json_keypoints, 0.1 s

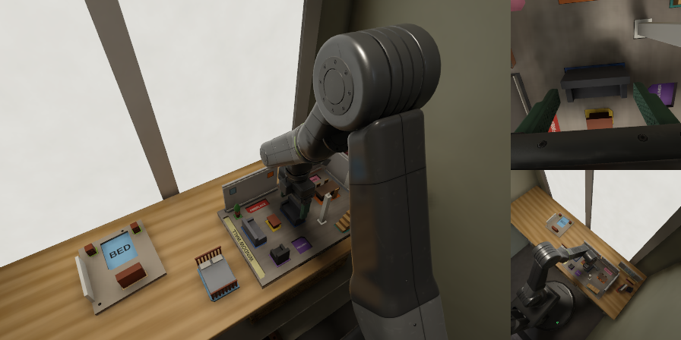R 502 -153 75, -1 0 -100, -100 5 1, 87. Base. Camera 123 221 731, 60 -38 -70, -55 -84 -2
{"arm": {"points": [503.2, -152.5, 194.5, 555.9, -155.7, 74.1, 448.6, -150.0, 74.9]}, "base": [0.0, 0.0, 0.000]}

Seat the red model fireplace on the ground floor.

{"arm": {"points": [504.8, -167.9, 259.3, 559.0, -171.4, 138.9, 448.7, -165.1, 139.7]}, "base": [0.0, -0.2, 0.000]}
